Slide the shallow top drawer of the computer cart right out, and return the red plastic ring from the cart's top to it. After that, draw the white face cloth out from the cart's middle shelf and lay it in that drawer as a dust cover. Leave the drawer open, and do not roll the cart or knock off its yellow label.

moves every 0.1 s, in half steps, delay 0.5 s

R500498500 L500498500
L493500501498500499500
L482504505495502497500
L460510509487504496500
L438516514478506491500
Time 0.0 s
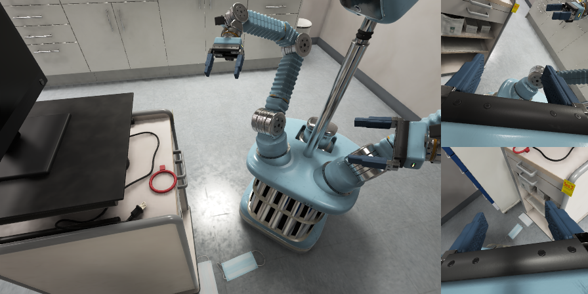C547 R504598422479550416406513531094e586602494 L585597347418535546535465587094e687588377

L415522519469508490500
L404526520465508490496
L399528520464510491500
L400528518464510491492
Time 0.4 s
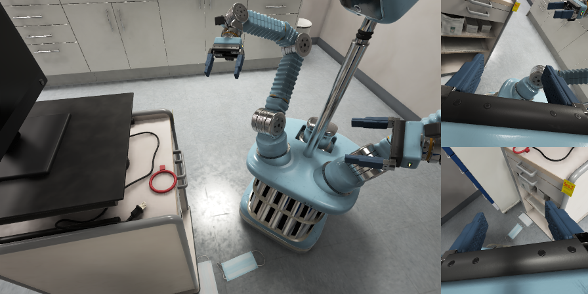C547 R505598422479550416406513531094e586602494 L582598348419538546535468588094e685587376

L401526516463512493500
L402524514462512495491
L405524512462514497500
L408522511463514498492
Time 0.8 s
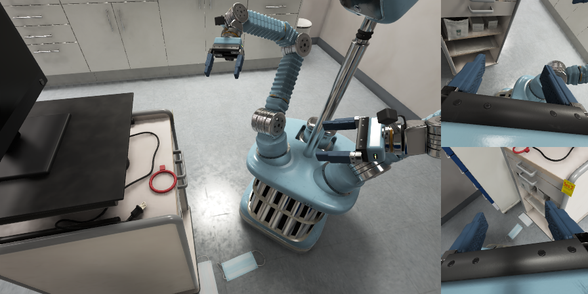C547 R504598422479550416406513531094e586602494 L566603351424551541538484591090e678584372

L409522509462516499500
L412520508464516500490
L415520505463516502500
L420518503465516503492
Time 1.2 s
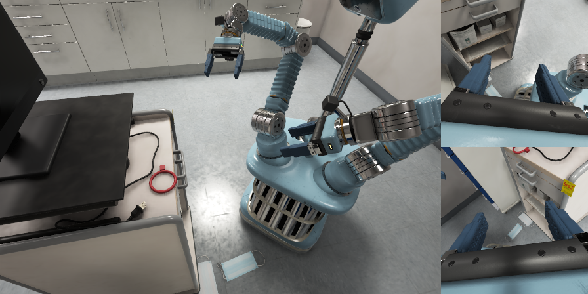C547 R504598422479550416406513531094e586602494 L546608355430564533546504589073e663580365

L424518501464516505500
L425518499464518505491
L429518499463518507500
L430518497463516507495
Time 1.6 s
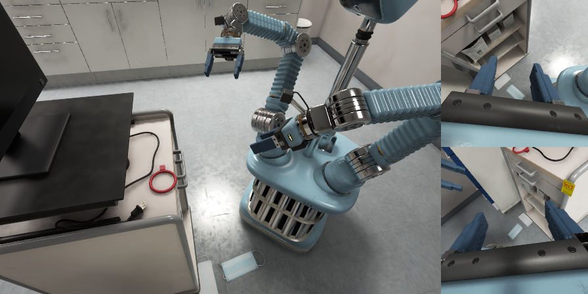C547 R504598422479550416406513531094e586602494 L528613357434571524556525579055e647579360

L434516499463516507500
L436516498463516507500
L438518499463516507500
L441520502463516507500
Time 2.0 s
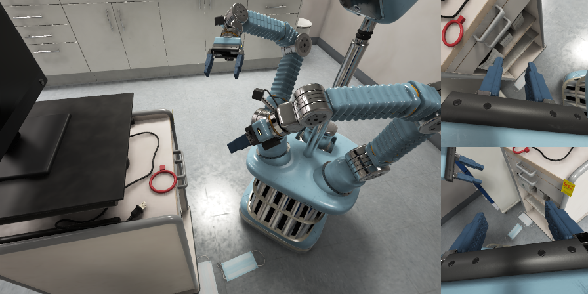C547 R504598422479550416406513531094e586602494 L513617358434574514564544563038e632580358

L441522502466514506500
L446522505469512505500
L457518506476510504500
L471512506483508503500
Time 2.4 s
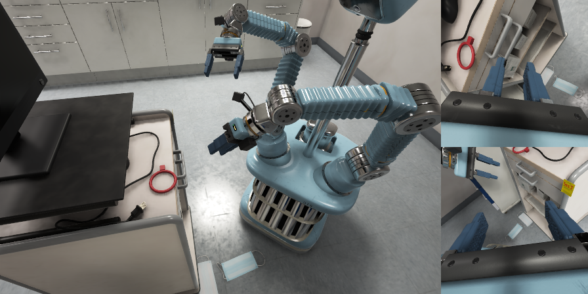C547 R504598422479550416406513531094e586602494 L498622358432573502568562539033e618583360

L484504501490504502500
hold
L500498500
hold
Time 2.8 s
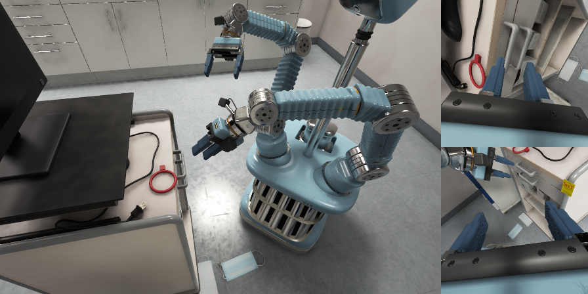C547 R504598422479550416406513531094e586602494 L488627359430571493568570521033e610585363

hold
hold
hold
L504494500
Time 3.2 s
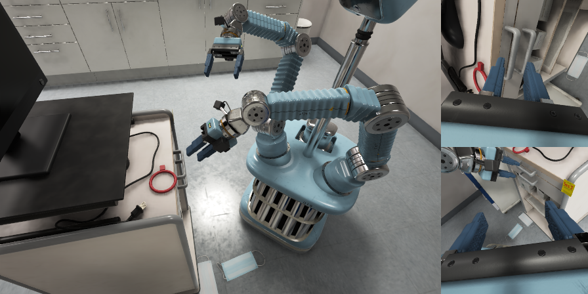C547 R504598422479550416406513531094e586602494 L484628359429570491568572515033e606586364

hold
L504494500
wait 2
L500498500500500500497
L489508499
L475522497499502502497
L459536493
L452542494
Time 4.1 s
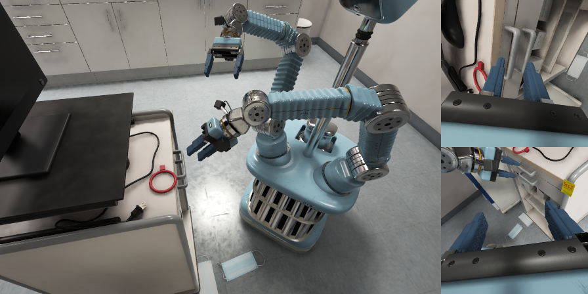C547 R504598422479550416406513531094e586602494 L485628359429570491568572515033e607586364

L460536496
L477522498
L490506497
L498500499
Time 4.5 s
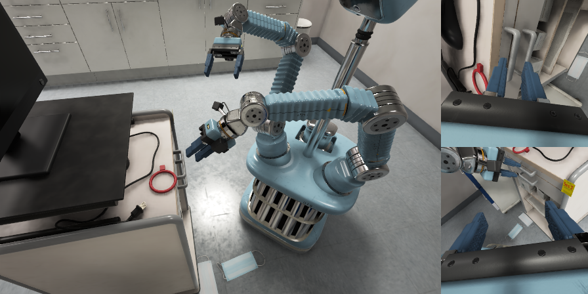C547 R504598422479550416406513531094e586602494 L481631359429569491568572514026e602589364

hold
L503496499500500500473
hold
L502496501
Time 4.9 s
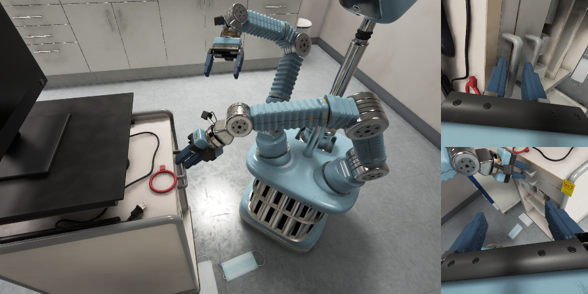C547 R504598422479550416406513531094e586602494 L474637358428569491568572514026e596592364

hold
hold
hold
R500498491504500502500 L513498504
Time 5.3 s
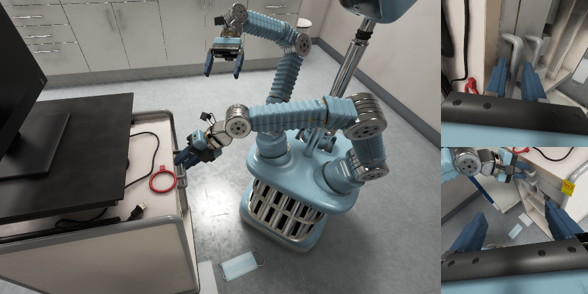C547 R504598422479550416406513531094e586602494 L474638358428569491568572514020e596593364

R496502476508498502500 L530498508
R490506453516498503500 L558498513
R484510432522496504493 L581498517
R480512414524496505500 L599498521
R474516403524494505480 L608498524
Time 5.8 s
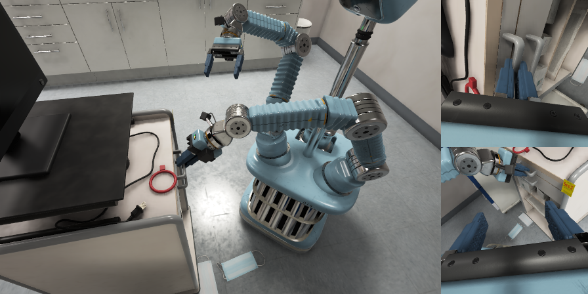C547 R504598422479550416406513531094e586602494 L474638358428569491568572514009e596593364

R472516397522494506500 L613498524
R471516395518494504487e431456446 L613500524
R470514397512494503500 L611500523
R469514396508494502488 L611500523
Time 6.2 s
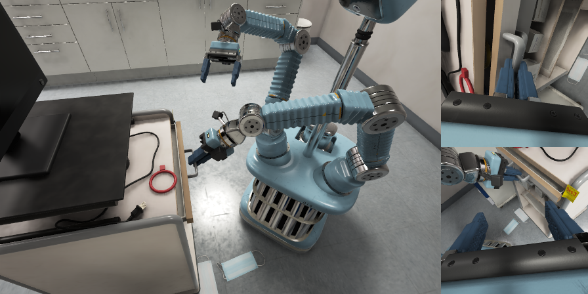C547 R501601412480560422405507530088e582597489 L485638360428568491567573514010e605587365

R467512395504494502500 L611500523
R467512395499494502493 L609500522
R466512397497496501500 L604500520
R464512396497496501500 L596500518
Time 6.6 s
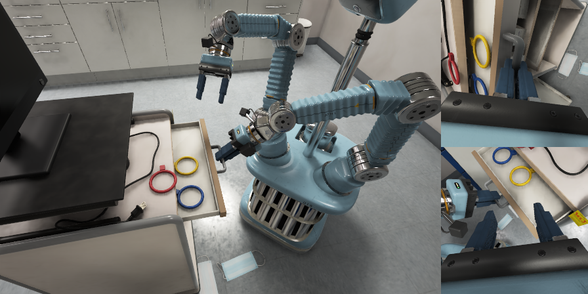C547 R495604392481570431404501527061e570587478 L506638365427568491567573514010e624579367

R462512395497494501500 L580500514
R463512397496494500500 L562500510
R467512404496496500500 L540500504
R472510415497496501500 L526500502
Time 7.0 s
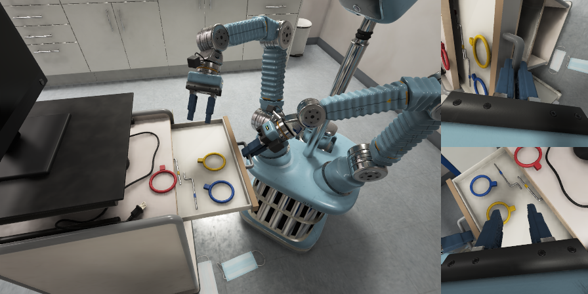C547 R487608368484572432402500522042e551580464 L529638369427568491567573514009e649577367

R481506439
R487500463 L510500498
R495496482
hold
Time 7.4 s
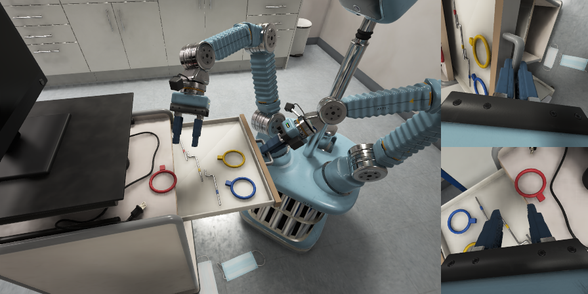C547 R479612348487571431402501518042e535580452 L542638372428568491567573514009e661579366

hold
hold
hold
L510500498499500497500
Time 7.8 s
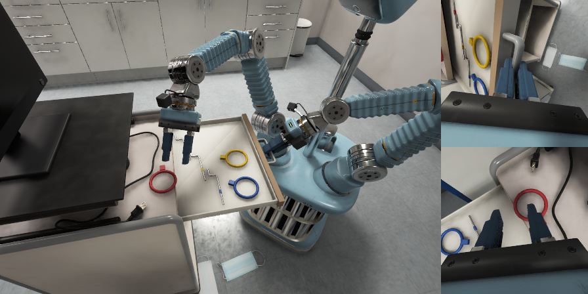C547 R475613340488571430401500517042e528582446 L542638372428568491567573514009e662580366

R504492500
R506492501
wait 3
R502504492500498500500
R501514480
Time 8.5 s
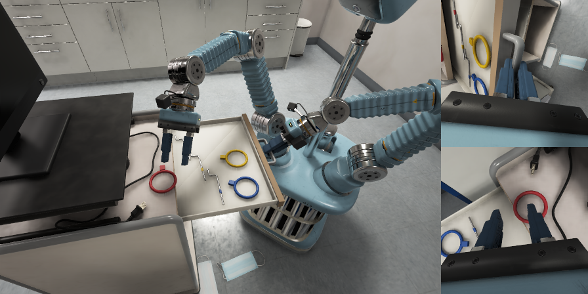C547 R475613339488571430402500517042e528582445 L542638372428568491567573514009e662580366

R499528466
R499536462
R501540467
R501534480
R501524489
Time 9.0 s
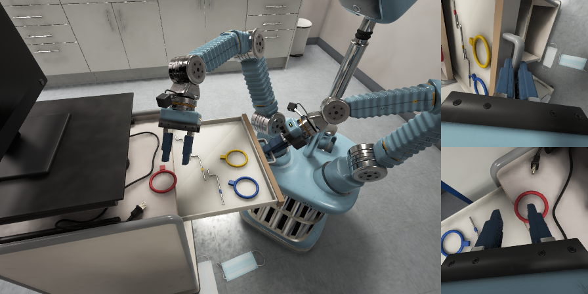C547 R476613339488571430401500517042e528582445 L542638372428568491567573514009e662580366

R500512496
R503506499
hold
hold
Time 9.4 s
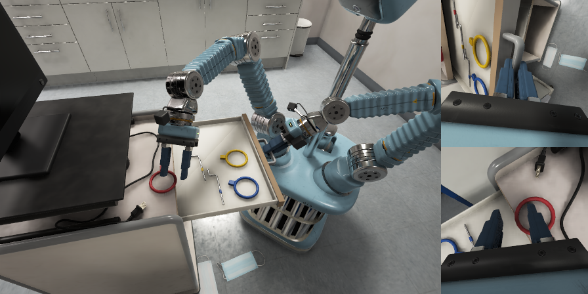C547 R475620332489571430401500516042e523583441 L542638372428568491567573514009e662580366

R502496501502500501493
hold
R503496499500500500493
hold
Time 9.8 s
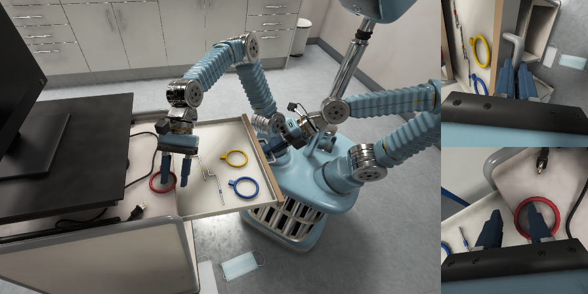C547 R475625330489571430401500517042e522584440 L542638372428568491567573514009e662580366

R504496500500500500493
hold
R504496500500500500493
hold
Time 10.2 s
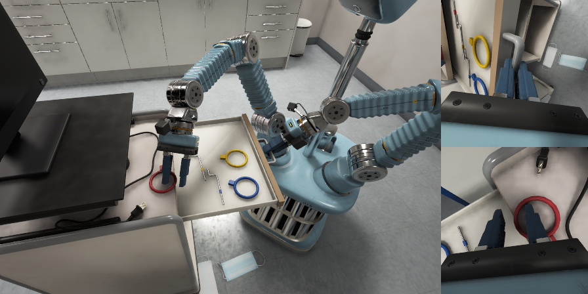C547 R474625331488571431401500516035e522584440 L542638372428568491567573514009e662580366

R502496501499500502495
hold
R502496501500500500497
hold
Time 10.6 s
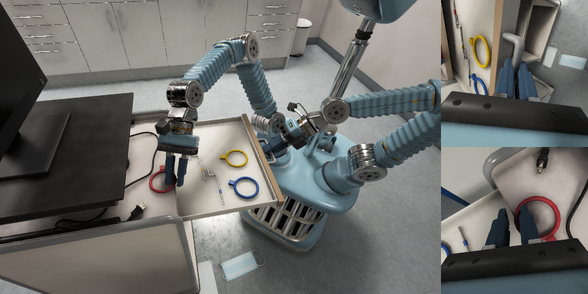C547 R475625330488571430401500517015e522584440 L542638372428568491567573514009e662580366

R503494499
R508482502
R514468503
R518458504
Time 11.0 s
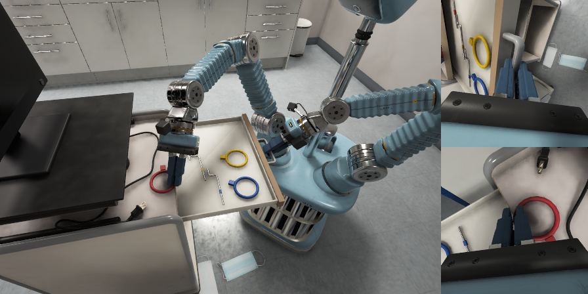C547 R475625330488571430401500516008e523584440 L542638372428568491567573514009e662580366

R517460502
R513472502
hold
hold
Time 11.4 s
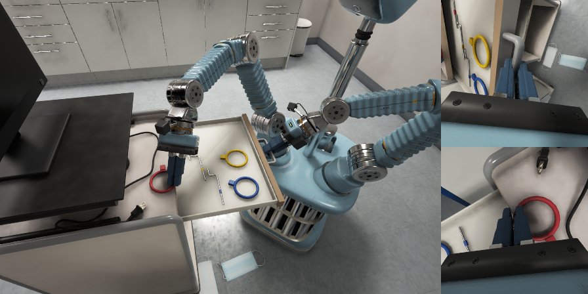C547 R475623331488571430401500517007e523583441 L542638372428568491567573514009e662580366

R502496501
hold
R506496505 L508500497499500497510
R511496514 L508500497499500497506
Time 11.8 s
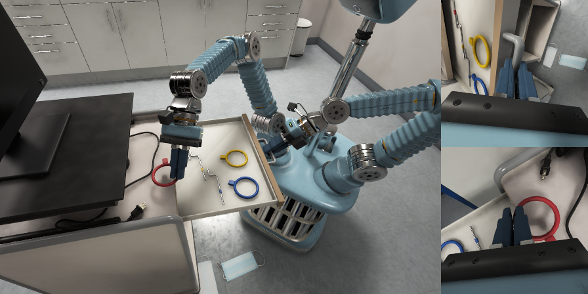C547 R478617331488571430401500517007e524583441 L542638372428568491567573514009e662580366

R522496533 L507500499499500497520
R533498556
R547496576 L505492503
R556496590 L513484502
R561498594 L525482494502498501500
R562502597 L537488483505496498500
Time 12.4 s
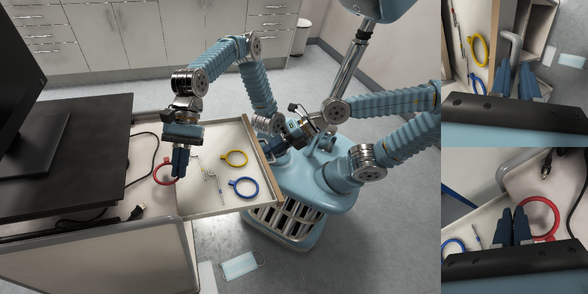C547 R479617332488571430401500517007e525583442 L543638372428569491568572514016e663580366

R561506594 L542510465509490495500
R558514595 L541536444512484493500
R557522593 L534558430516480490500
R554530586 L530578417519476489500
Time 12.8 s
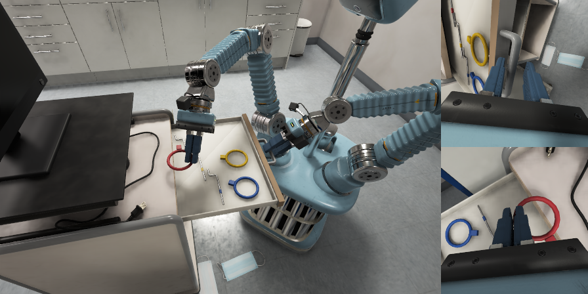C547 R488617348488570430401500517007e542580457 L545637372429570491568572514032e665580366

R546540574 L524582418519476489500
R536548558 L522584419520474492500
R523552536 L514586422520472492500
R512550517 L508588424519470494500
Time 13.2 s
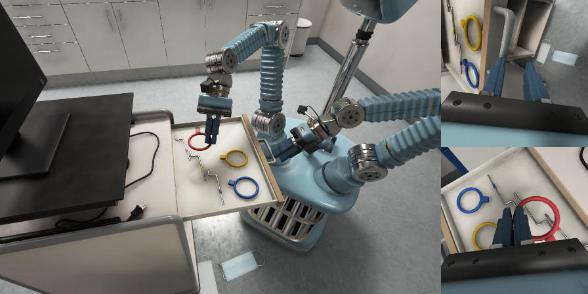C547 R499619364488570430401500517007e555581468 L551639366430571491569570521032e671582365

R504538506 L496590431520470496503
R501524503 L483592438520468501500
R502510501500500500517 L466590452520468505500
L448586466520468510500
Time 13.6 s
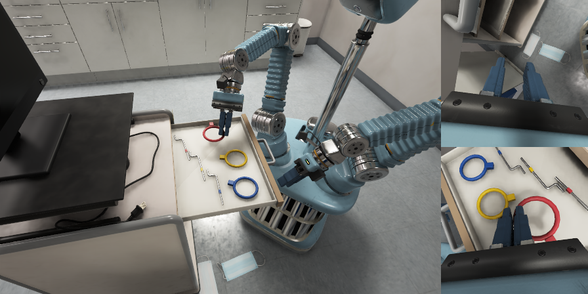C547 R508626379488570430401500517007e568587479 L556655349438578490568560541032e667581364

R501490503 L429580481521470512500
R502476505 L413572495519474516500
R502454510 L403564502521476517503
R504432515 L401560503523478518500
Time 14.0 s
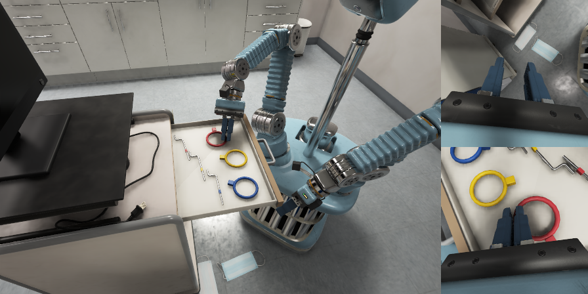C547 R509635381488571430401500517009e569588482 L555676334442581489557550565035e646579358

R504426515 L401560498527478518504
R505438513 L400560491527480518500
R503462508e496502503 L401558485530478517503
R502482505 L400556482530478517500
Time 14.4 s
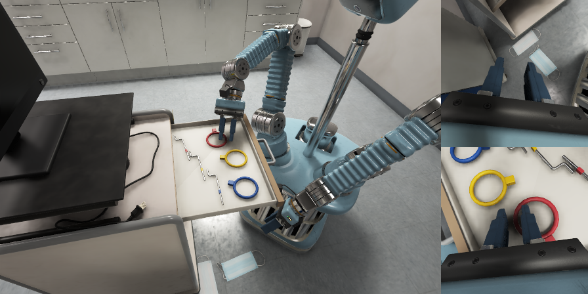C547 R509634381488571430401500517024e570589482 L542690331439579488541544580035e629584350

L397552483526476519500
L395548487523476520500
L391544491522474524500
L387542494519472525500
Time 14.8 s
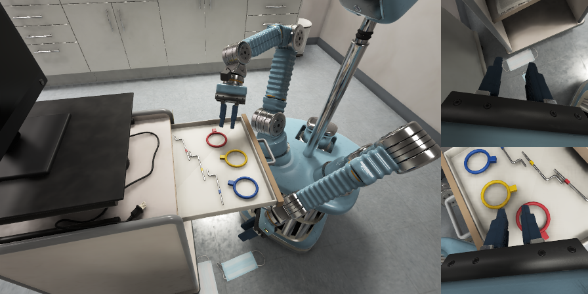C547 R510621384488571430401500517024e572589482 L523704330433574491524533591039e611596337

L391534500516474526500e435596497
L397528505512476526500e438590508
L417518506509480522500e450576511
L441508507506486516500e465552512
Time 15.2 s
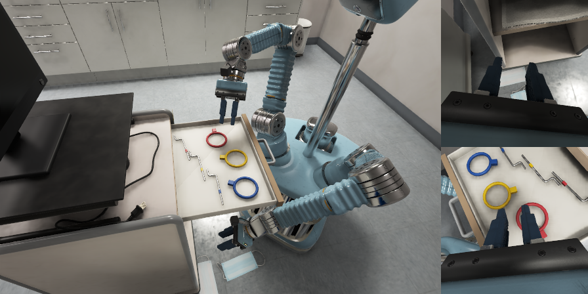C547 R510619384488571430401500517024e572589482 L504715326427568493506517598040e598615326

L466500506504492511500e480530508
hold
hold
R503496499
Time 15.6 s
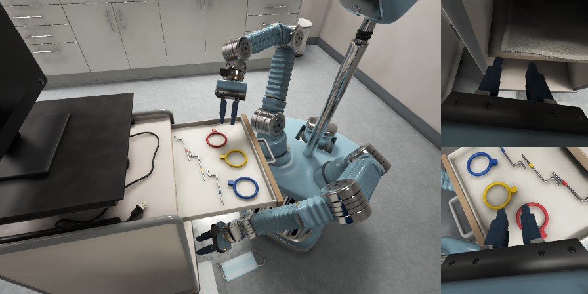C547 R510619384488571430401500517024e572589482 L481725326418556485485503599040e584637325

hold
hold
hold
L500494500
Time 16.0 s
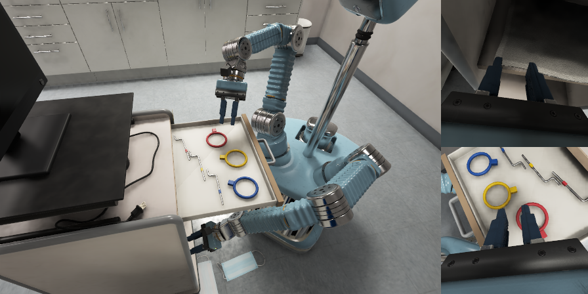C547 R510619384488571430401500517024e572589482 L475727327416552483479500598040e581641326

L498494499
hold
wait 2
L491502496
L478508489
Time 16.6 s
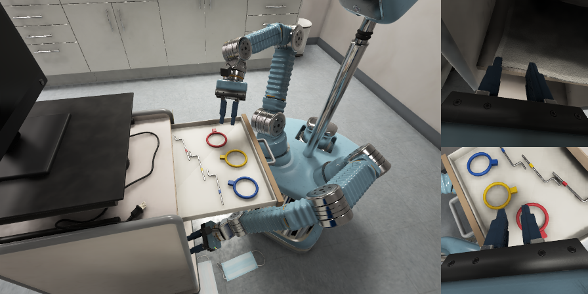C547 R510619384488571430401500517024e572589482 L475726327416551483480500598040e581641326

L461516483
L454522480
L460526482
L472524489499500502500
L485518495
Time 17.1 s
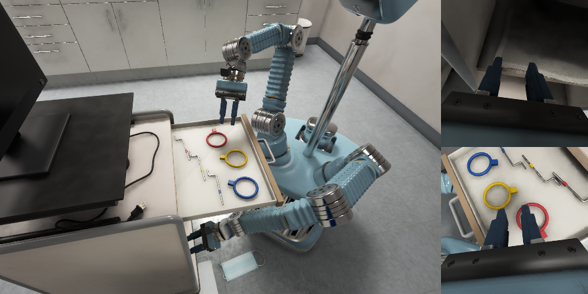C547 R510619384488571430401500517024e572589482 L474726326416551482480500598040e581641327

L493510496
L498506499
hold
L502506501501500498490
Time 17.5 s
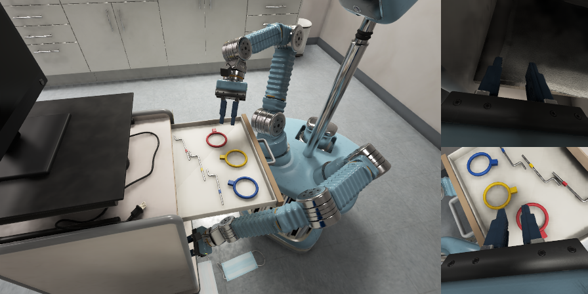C547 R510619384488571430401500517024e572589482 L465732322416552483480500598040e576652330

L502506501501500498490
L502506501501500498490
hold
L504506502501502498490
